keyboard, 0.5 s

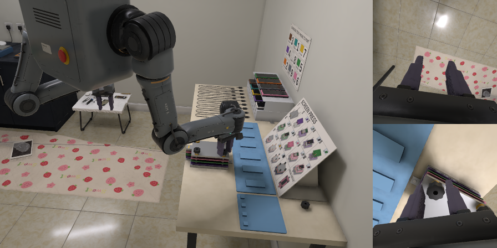R 193 730 993, 0 100 1, -82 1 -58, 40. L -370 641 1204, 2 100 0, -100 2 -2, 44. Base. Camera 828, 2 52 86, 100 -3 0

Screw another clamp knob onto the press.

R> w1 q63
